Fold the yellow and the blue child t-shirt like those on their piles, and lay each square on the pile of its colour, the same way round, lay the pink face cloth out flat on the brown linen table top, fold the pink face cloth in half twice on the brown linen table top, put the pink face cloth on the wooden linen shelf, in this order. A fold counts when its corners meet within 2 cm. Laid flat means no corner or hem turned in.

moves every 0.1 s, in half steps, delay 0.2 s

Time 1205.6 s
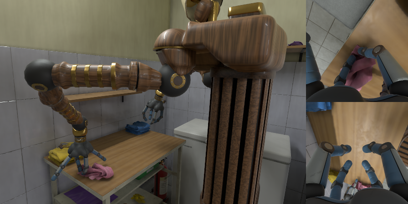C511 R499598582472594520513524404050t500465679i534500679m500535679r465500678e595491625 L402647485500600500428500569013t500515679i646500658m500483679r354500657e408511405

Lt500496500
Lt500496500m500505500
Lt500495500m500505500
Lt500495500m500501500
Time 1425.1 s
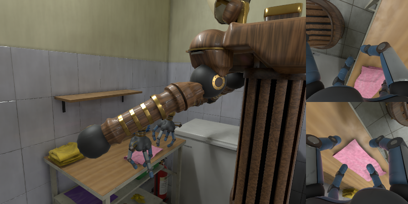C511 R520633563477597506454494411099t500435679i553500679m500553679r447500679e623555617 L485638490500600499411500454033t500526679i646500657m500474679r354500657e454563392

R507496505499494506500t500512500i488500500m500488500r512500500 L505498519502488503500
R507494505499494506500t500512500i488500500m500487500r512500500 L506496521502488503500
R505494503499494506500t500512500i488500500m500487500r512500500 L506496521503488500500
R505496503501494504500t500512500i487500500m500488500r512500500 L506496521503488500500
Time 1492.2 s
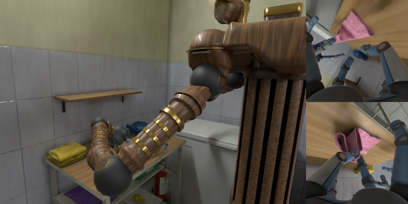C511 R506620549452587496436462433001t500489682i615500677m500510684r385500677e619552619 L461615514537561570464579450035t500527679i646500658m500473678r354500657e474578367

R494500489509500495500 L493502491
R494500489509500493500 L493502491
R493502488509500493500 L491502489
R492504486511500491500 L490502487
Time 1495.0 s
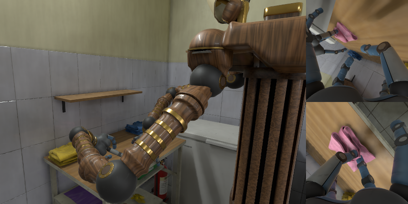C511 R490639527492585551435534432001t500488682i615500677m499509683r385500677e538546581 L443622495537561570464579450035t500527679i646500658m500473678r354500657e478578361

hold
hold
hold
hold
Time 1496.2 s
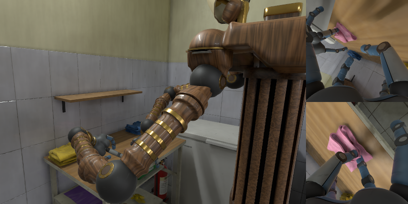C511 R490641526492585552435536433001t500488682i615500677m499509683r385500677e536545578 L442622495537561570464579450035t500527679i646500658m500473678r354500657e478578361

R499502496503500498500
R498502494503500498500
R498504494
R501504494502498499500
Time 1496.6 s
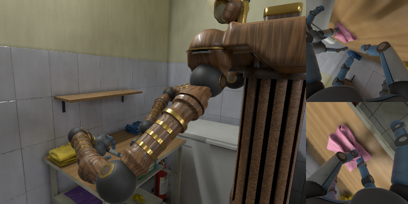C511 R489642525494584555436538434001t500488682i615500677m499509683r385500677e534546575 L442623495537561570464579450035t500527679i646500658m500473678r354500657e478578361

R501502494503498498500
R499502496
R499502496503500500500
R499502496
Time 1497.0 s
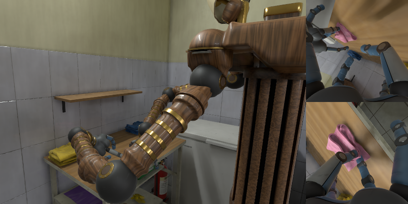C511 R488642524494583556437540434001t500488682i615500677m499509683r385500677e533547573 L442622495537561570464579450035t500527679i646500658m500473678r354500657e478578361

hold
hold
hold
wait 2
Rt500514492i502500499m501482491r497500499
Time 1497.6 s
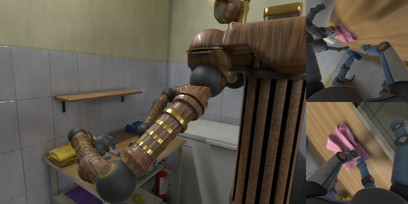C511 R487643523494582557437541434001t500488682i615500677m499509683r385500677e532547572 L442622495537561570464579450035t500527679i646500658m500473678r354500657e478578361

Rt500502495i513500493m501496495r488500494
Rt500487499i521500487m501514499r478500487
Rt500489496i526500483m501519498r478500487
Rt500482498i519500487m501523496r484500489
Rt500490499i512500491m500515497r489500492
Rm500507498r493500494
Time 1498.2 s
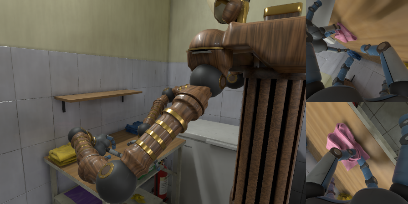C511 R487643523494582557437541434023t500478679i638500664m500520681r362500664e532547572 L442622495537561570464579450035t500527679i646500658m500473678r354500657e478578361

Rt500499501
Rt500501500m500500501
R502496499t500501500
R499496496
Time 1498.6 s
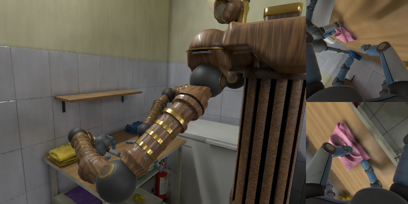C511 R487643523494582557437541434041t500469679i646500658m500530678r355500659e532547572 L442622495537561570464579450035t500527679i646500658m500473678r354500657e478578361

R497496492m500499500
R494496489
R494496487
R494496487e486494483
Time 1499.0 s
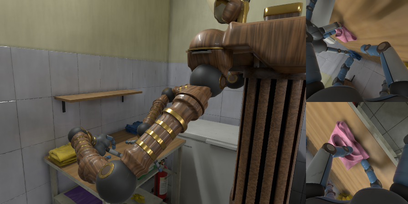C511 R487642522494582557437541434040t500470679i646500657m500530679r356500659e531547570 L442622495537561570464579450035t500527679i646500658m500473678r354500657e478578361

R494494489e484484482
R494490489500500500500e482476484
R496484488e482474484
R498484491e486478488
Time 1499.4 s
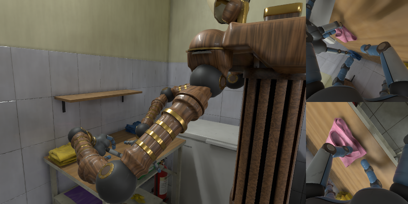C511 R485641519494582557437541435040t500470679i646500657m500530679r356500659e528544567 L442622495537561570464579450035t500527679i646500658m500473678r354500657e478578361

hold
hold
hold
R506490501498506504500
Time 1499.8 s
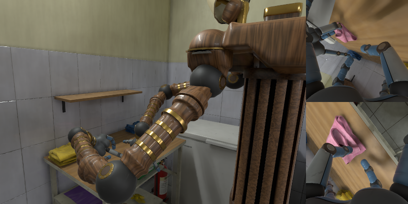C511 R484639518494582557437541435040t500470679i646500657m500530679r356500659e526541566 L442623495537561570464579450035t500527679i646500658m500473678r354500657e478578361

R508482501495510509500
R508476501493512511500
R508474504493514513500
R509472505491516515500e506474521
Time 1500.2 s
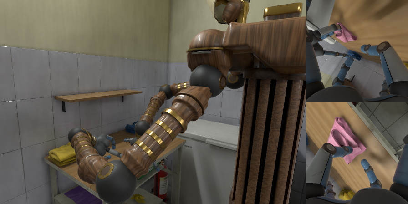C511 R485637518494583555432537437040t500470679i646500657m500530679r356500659e528541569 L442622495537561570464579450035t500527679i646500658m500473678r354500657e478578361

R512472506491518515500e502456522
R509470505491518517500e507472522
R512472506491518517500e517492528
R512476508491520517500e522502531
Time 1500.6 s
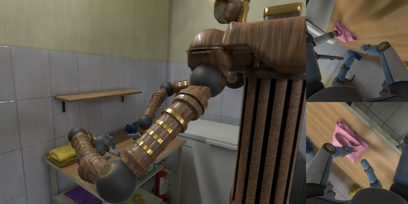C511 R486631518491586551421524444040t500470679i646500657m500530679r356500659e530535575 L442623495537561570464579450035t500527679i646500658m500473678r354500657e478578361

R513482510489522519500e525506531
R511490511488522520500
R511494511489522521500
R513498513489522521500
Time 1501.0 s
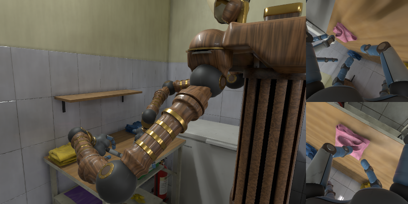C511 R488627520486588545410508457040t500470679i646500657m500530679r356500659e536536582 L442622495537561570464579450035t500527679i646500658m500473678r354500657e478578361

R513500513489522521500
R514500514489524521500
R515498516489524521500
R516500518487524523500e539518530
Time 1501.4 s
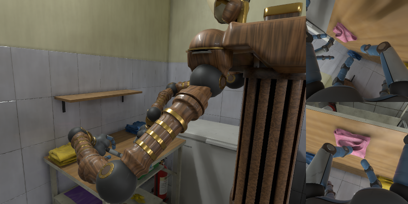C511 R490626523479589541404489473040t500470679i646500657m500530679r356500659e543541589 L442622495537561570464579450035t500527679i646500658m500473678r354500657e478578361

R515500519487524523500
R515500519489522521500
R516500520489522521500
R516500520489522521500
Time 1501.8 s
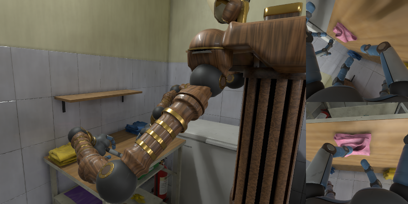C511 R492626526471588537404471493040t500470679i646500657m500530679r356500659e553545596 L442622495537561570464579450035t500527679i646500658m500473678r354500657e478578361

R516500520489522521500
R516500520489522521500
R515502522491522520500e545522521
R515502522489520519500e542518518
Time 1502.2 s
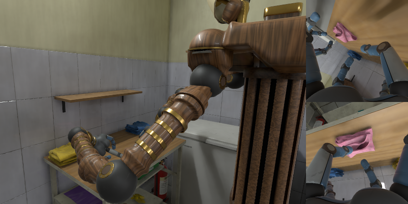C511 R495627531463586535411457513040t500470679i646500657m500530679r356500659e564552601 L442622495537561570464579450035t500527679i646500658m500473678r354500657e478578361

R515502522491518517500
R516502520491518517500
R515500519492518516500
R512500518494516515500
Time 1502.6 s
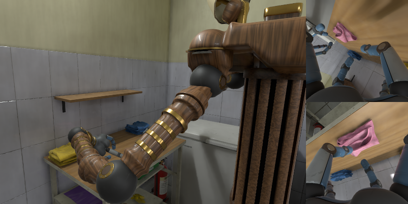C511 R498627535457583534421447530040t500470679i646500657m500530679r356500659e574557605 L442623495537561570464579450035t500527679i646500658m500473678r354500657e478578361

R511502517493514513500
R511502517493514513500
R511502514496512511500
R508500507498506507500
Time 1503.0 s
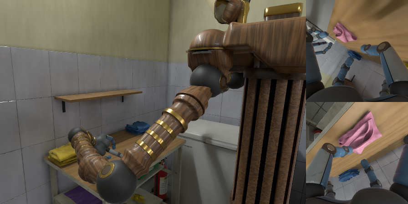C511 R499627539452580535432441542040t500470679i646500657m500530679r356500659e582561607 L442622495537561570464579450035t500527679i646500658m500473678r354500657e478578361

hold
hold
hold
R500504500
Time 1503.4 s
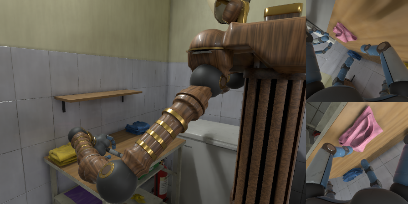C511 R500628541450579536436439546040t500470679i646500657m500530679r356500659e584562607 L442622495537561570464579450035t500527679i646500658m500473678r354500657e478578361

R497510500
R496514498e493498498
R494514499
R493516501
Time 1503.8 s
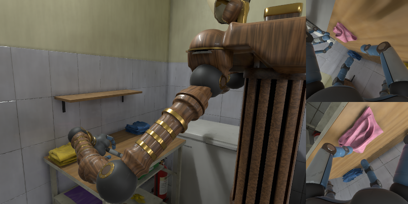C511 R499630540450579536436439546040t500470679i646500657m500530679r356500659e583563606 L442622495537561570464579450035t500527679i646500658m500473678r354500657e478578361

R493516501
R491514502500498500500
R490512503
R491510505
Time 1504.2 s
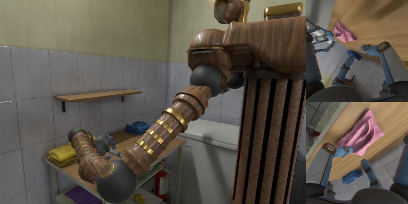C511 R497633541450579536436439546040t500470679i646500657m500530679r356500659e583564605 L442623495537561570464579450035t500527679i646500658m500473678r354500657e478578361

R491508507
R489506509
R488504507
R487504510
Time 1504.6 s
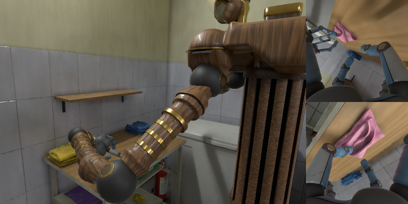C511 R494636542450579536435439546040t500470679i646500657m500530679r356500659e582564605 L442622495537561570464579450035t500527679i646500658m500473678r354500657e478578361

R486504511e494492502
R487502510
R489500509
R490500510
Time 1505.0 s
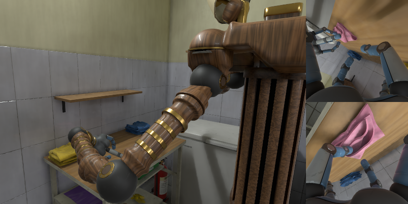C511 R491637544450579536435439546040t500470679i646500657m500530679r356500659e581563605 L442623495537561570464579450035t500527679i646500658m500473678r354500657e478578361

R492498509
R497498505
hold
hold
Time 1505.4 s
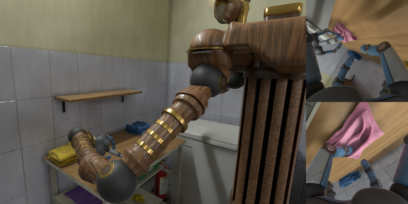C511 R488637546450579536435439546040t500470679i646500657m500530679r356500659e581563605 L442622495537561570464579450035t500527679i646500658m500473678r354500657e478578361

R504498499t500503500m500497500
R506498498t500505500m500495500
R506498498t500505500m500495500
R506498498t500505500m500495500
R506498498t500505500m500495500
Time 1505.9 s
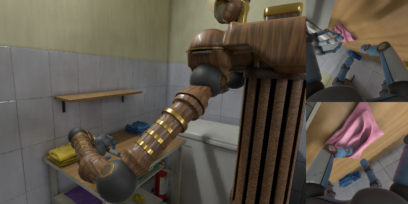C511 R489637545450579535435439546032t500475679i646500657m500526679r356500659e582563605 L442622495537561570464579450035t500527679i646500658m500473678r354500657e478578361

R507500499t500505500m500495500
R507500499t500505500m500494500
R506498498t500505500m500494500
R506498498t500505500m500494500
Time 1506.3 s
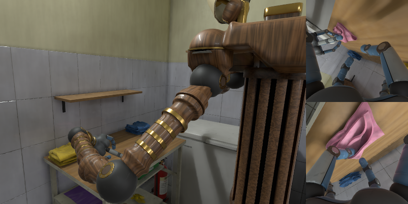C511 R490637545450579535435439546020t500481679i646500657m500520679r356500659e582563605 L442622495537561570464579450035t500527679i646500658m500473678r354500657e478578361

R506498498t500505500m500494500
Rt500505500m500494500
Rt500505500m500494500
Rt500506500m500493499
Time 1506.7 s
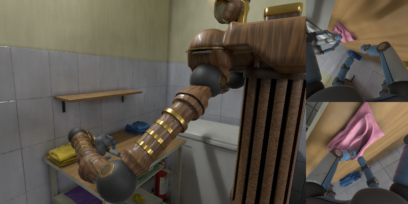C511 R490637545450579535435439546008t500487679i646500657m500514680r356500659e582563605 L442622495537561570464579450035t500527679i646500658m500473678r354500657e478578361

Rt500506500m500492500
Rt500506499m500492500
Rt500509500m500490499
Rt500508496i499500501m500490495r499500499
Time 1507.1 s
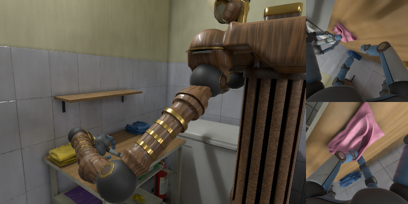C511 R490637545450579535435439546002t500489681i646500657m500510682r356500659e582563605 L442622495537561570464579450035t500527679i646500658m500473678r354500657e478578361

Rt500512493i494500505m500483492r502500501
Rt500515490i493500506m500478489r506500505
Ri492500506r509500507
Ri492500506r507500505
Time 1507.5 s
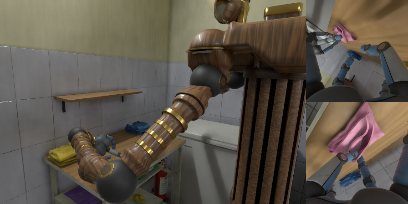C511 R490637545450579535435439546000t500489682i642500661m500509683r361500663e582563605 L442622495537561570464579450035t500527679i646500658m500473678r354500657e478578361

Ri492500506r505500504
Ri492500505r502500501
Ri492500505
Ri492500505
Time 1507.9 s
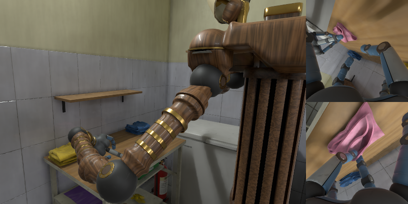C511 R490637545450579535435439546000t500488683i633500668m500507683r371500671e582563605 L442622495537561570464579450035t500527679i646500658m500473678r354500657e478578361

Ri492500505r504500502
Ri491500505r506500503
Ri492500504r506500504
Ri494500503r506500503
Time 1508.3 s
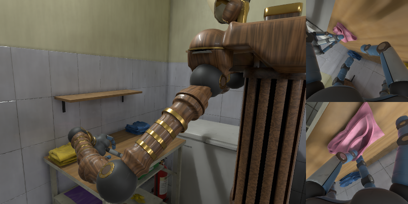C511 R490637545450579535435439546000t500488683i623500674m500507683r374500672e582563605 L442622495537561570464579450035t500527679i646500658m500473678r354500657e478578361

Ri495500502r505500503
Rr502500501
Rr502500501
hold
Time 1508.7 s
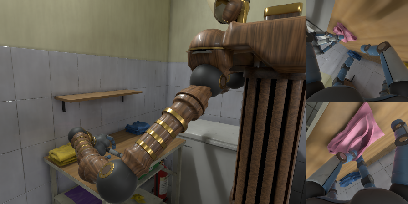C511 R490637545450579535435439546000t500488683i615500677m500507683r381500676e582563605 L442622495537561570464579450035t500527679i646500658m500473678r354500657e478578361

hold
hold
Rr501500500
hold
Rr501500500
Rr503500501
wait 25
R503496500502496496500
R501492502502494493500
R500490500503492490500e481476505
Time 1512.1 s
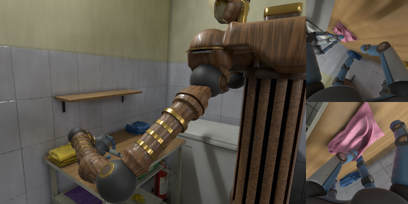C511 R490637545450579535435439545000t500488682i615500677m500507683r384500677e582563605 L442622495537561570464579450035t500527679i646500658m500473678r354500657e478578361

R500492500503490488500e478472505
R500492500503490488500e481474505
R500490500502488486500
R499488498503488485500
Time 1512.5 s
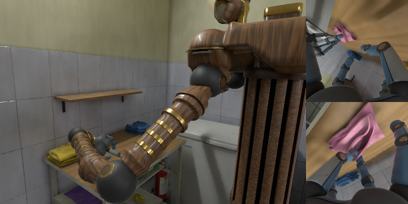C511 R490635545454582534427443539000t500488682i615500677m500507683r384500677e578557606 L442622495537561570464579450035t500527679i646500658m500473678r354500657e478578361

R497488500503488485500
R499490498503486485500
R496490498504486482500
R496490498504486482500
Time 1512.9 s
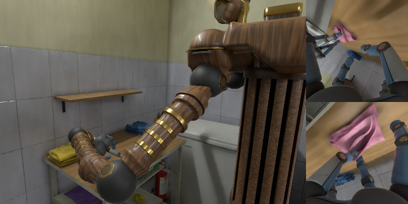C511 R490633544461586532418451530000t500488682i615500677m500507683r384500677e573552607 L442623495537561570464579450035t500527679i646500658m500473678r354500657e478578361

R496492498504484482500
R496490498504484482500e468464495
R496490498504484482500
R493490498505484481500
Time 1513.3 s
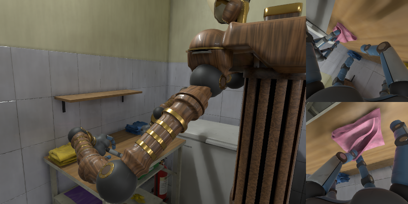C511 R488632544469590531409462518000t500488682i615500677m499507683r384500677e567545606 L442623495537561570464579450035t500527679i646500658m500473678r354500657e478578361

R492492496504484479500
R489492496504484479500
R489492496504484479500
R491494495504482479500
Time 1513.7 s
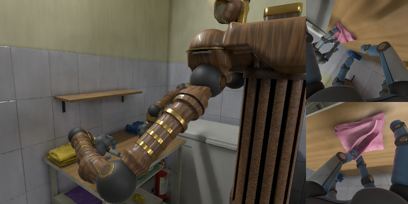C511 R487630543479593531403476505000t500488682i615500677m499507683r384500677e559539603 L442622495537561570464579450035t500527679i646500658m500473678r354500657e478578361

R489494496505482481500
R489494496505484481500
R489496496504484482500
R489498496501484482500
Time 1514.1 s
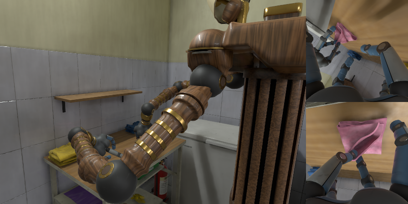C511 R484629542489594532401492491000t500489682i615500677m499507683r384500677e552535599 L442622495537561570464579450035t500527679i646500658m500473678r354500657e478578361

R489498496499482483500e475488481
R488500497498482484500e476484483
R489500499495484484500e479490483
R489500499495484484500e482498484
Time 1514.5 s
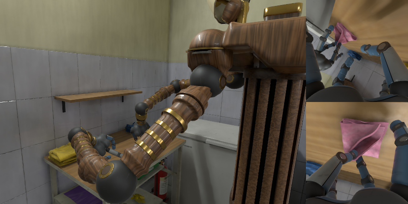C511 R481629541498595532403506478000t500489682i615500677m499507683r384500677e546532595 L442623495537561570464579450035t500527679i646500658m500473678r354500657e478578361

R488502497496484485500
R490504497497484487500
R490504497497484487500
R490502497496486488500
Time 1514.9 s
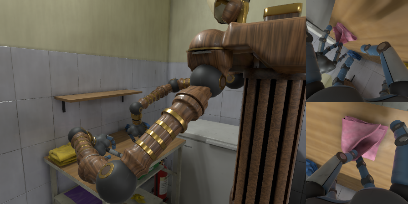C511 R479630540507595529407517466000t500489682i615500677m499507683r384500677e543531591 L442623495537561570464579450035t500527679i646500658m500473678r354500657e478578361

R490502497496488488500
R490504497497488490500
R490504497498488491500
R493504498498490491500
